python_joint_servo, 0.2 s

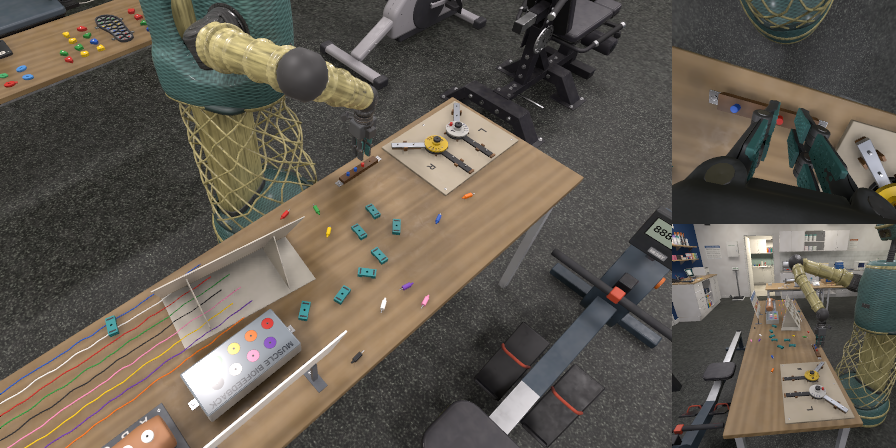R joints 114 29 43 129 -95 -50 -62, 522 -83 77, 0 0 -100, 41 91 0, 22. Torso joints 687. Base. Camera 948 -1230 1232, -25 56 -79, 91 42 0
arm.servo_j([1.982, 0.505, 0.749, 2.258, -1.666, -0.879, -1.083])
arm.gripper.move(0.022)
torso.move(0.687)
base.move(0.000, 0.000, 0.000)

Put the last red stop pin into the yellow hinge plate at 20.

arm.servo_j([1.958, 0.504, 0.741, 2.252, -1.698, -0.873, -1.077])
